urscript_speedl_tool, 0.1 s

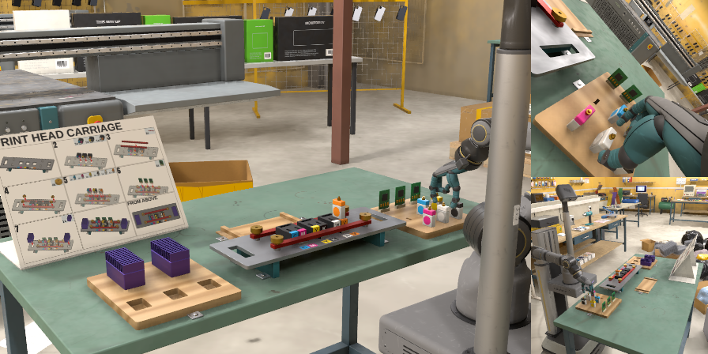R 432 501 1601, 0 100 0, -58 0 82, 29, tips 13 11 104, 12 68 105, 5 37 62. Base. Camera 1390, 0 26 97, 100 1 0

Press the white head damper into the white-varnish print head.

speedl(in_tool([-0.001, 0.001, 0.051, 0.00, 0.00, 0.09]), a=5)
rq_move(179)
set_thumb([0.000, 0.023, 0.000])
set_index([0.000, -0.024, 0.000])
set_middle([0.000, 0.000, 0.000])
set_base([0.000, 0.000, 0.00])
